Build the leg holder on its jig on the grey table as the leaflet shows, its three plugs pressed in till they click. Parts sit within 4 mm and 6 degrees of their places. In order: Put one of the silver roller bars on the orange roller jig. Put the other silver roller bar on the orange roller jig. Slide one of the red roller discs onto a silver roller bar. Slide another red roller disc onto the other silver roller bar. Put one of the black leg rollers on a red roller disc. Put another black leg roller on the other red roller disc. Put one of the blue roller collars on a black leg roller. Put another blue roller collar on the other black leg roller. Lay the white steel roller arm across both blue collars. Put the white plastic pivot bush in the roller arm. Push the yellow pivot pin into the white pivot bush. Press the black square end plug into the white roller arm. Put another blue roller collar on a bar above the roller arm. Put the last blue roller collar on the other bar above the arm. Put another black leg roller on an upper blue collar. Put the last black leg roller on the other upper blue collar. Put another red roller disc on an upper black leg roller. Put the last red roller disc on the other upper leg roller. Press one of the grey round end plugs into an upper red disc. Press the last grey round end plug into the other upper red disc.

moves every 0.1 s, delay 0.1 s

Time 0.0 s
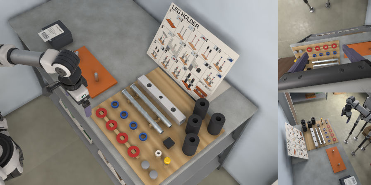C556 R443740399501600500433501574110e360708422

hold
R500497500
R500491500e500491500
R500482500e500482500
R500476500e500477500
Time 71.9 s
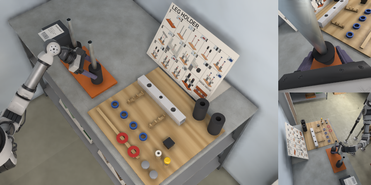C556 R445791476575566497497500400071e357792409

R476486494500498500500
R481485486500497500500
R487485477500497500500
R497488469500496500500
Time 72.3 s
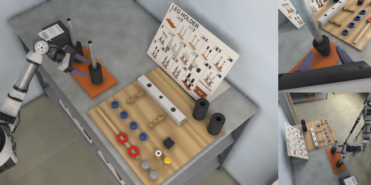C556 R435784472575566500500500400071e352794405

R508492465500496501500
R520498463500496501500
R530504465500495500479
R536510469499494500500
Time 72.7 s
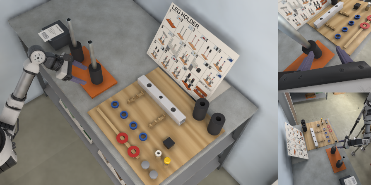C556 R440782457574567506507501400071e355801398

R540516473499495500500
R542520478500495500500
R542523482500494500500
R539526485500494500500
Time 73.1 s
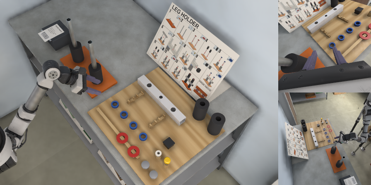C556 R457789446574567511515500401050e363807393

R534528488500495500500
R523526493500496500500
R512522497
R504513499
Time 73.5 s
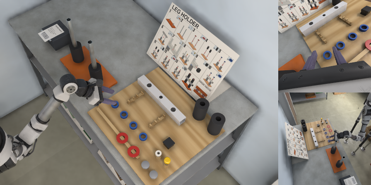C556 R470800442572567516522500402050e370813386

hold
R500500500500499500500
hold
hold
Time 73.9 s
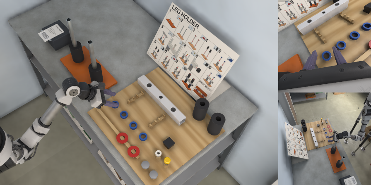C556 R470802442572567517523500403050e370813385

R499508500
R499515500500501500500
R500518501
R500517501
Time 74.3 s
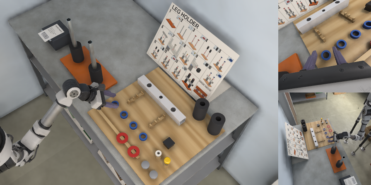C556 R470806442573567516522500402050e371815381

R500511500
hold
hold
R500500500500500500475
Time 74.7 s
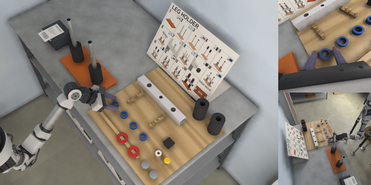C556 R470810442572567516522500402050e371816379

R500500500
hold
hold
hold
hold
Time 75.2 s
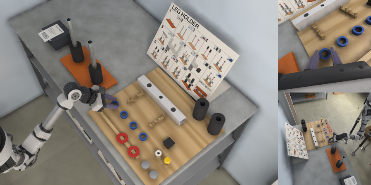C556 R470810442573567516522500402035e371816379

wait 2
R499488501
R497476502
R489466508
R481461514
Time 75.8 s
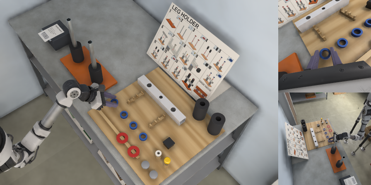C556 R469803443572567516522500402035e369813386

R475458519
R473459522
R472461525
R472462526
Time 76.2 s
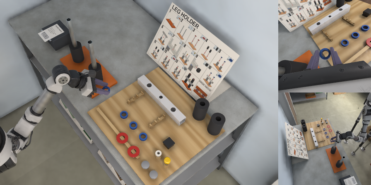C556 R459786451572567516522500402035e362803399

R472462527
R473462527
R474462528
R475462529
